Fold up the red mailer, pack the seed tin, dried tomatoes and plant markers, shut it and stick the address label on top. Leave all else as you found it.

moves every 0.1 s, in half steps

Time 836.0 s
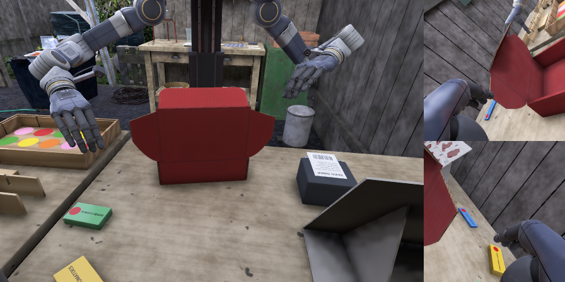C529 R431569369530591472549460423096t515490624i521601626m504603625r487604621l472603603e378535476 L561556414475590465579540547096t515513623i521394624m504393626r487393621l472396602e603553510

R495504441523542492500e495434438
R496508448523540495500e501430438
R496514456521540499500e509430435
R498524463521540505500e516436439
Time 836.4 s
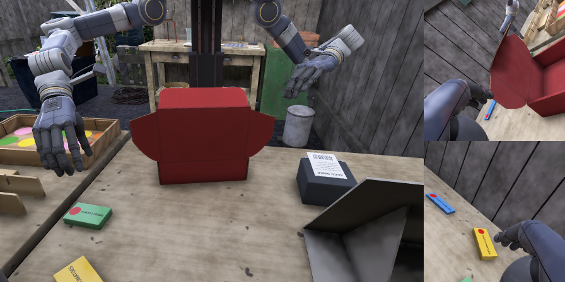C529 R430572357526594480521474406096t515490624i521601626m504603625r487604621l472603603e378520462 L561556414475590465579540547096t515513623i521394624m504393626r487393621l472396602e603553510

R499530470523540509500e528454437
R502538479522538514500e535472441
R502544484521538519500e542486443
R500552492522538523500e552496438
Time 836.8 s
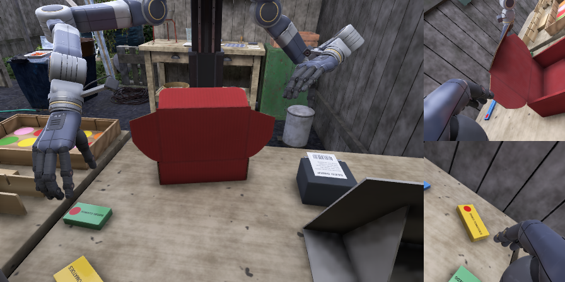C529 R430580352512599491495491401096t515490624i521601626m504603625r487604621l472603603e386513449 L561556414475590465579540547096t515513623i521394624m504393626r487393621l472396602e603553510

R501552496522534523500e556500443
R503532500513520516500
hold
hold
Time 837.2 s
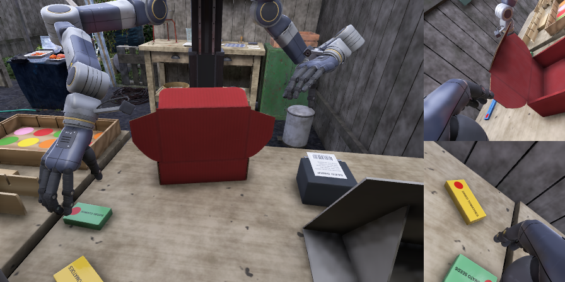C529 R430588351500600500479500402096t515490624i521601626m504603625r487604621l472603603e393513441 L562556414475590465579540547096t515513623i521394624m504393626r487393621l472396602e603553511

hold
hold
hold
hold
L501498501
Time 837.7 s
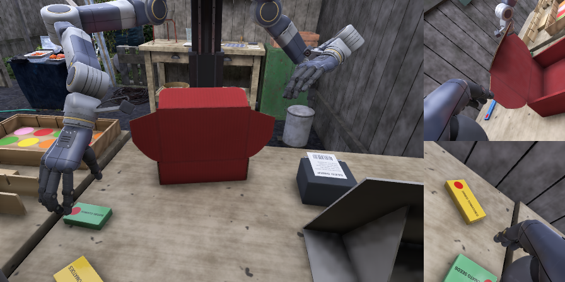C529 R429588351500600500479500402096t515490624i521601626m504603625r487604621l472603603e393513442 L562556414475590465579540547096t515513623i521394624m504393626r487393621l472396602e603553511

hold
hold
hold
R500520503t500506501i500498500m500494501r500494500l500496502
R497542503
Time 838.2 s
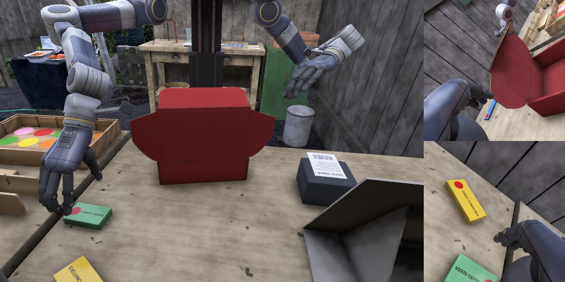C529 R429589352500600500479500402095t515491624i520600626m504602625r487603621l472602604e394514442 L562556414475590465579540547096t515513623i521394624m504393626r487393621l472396602e603553510

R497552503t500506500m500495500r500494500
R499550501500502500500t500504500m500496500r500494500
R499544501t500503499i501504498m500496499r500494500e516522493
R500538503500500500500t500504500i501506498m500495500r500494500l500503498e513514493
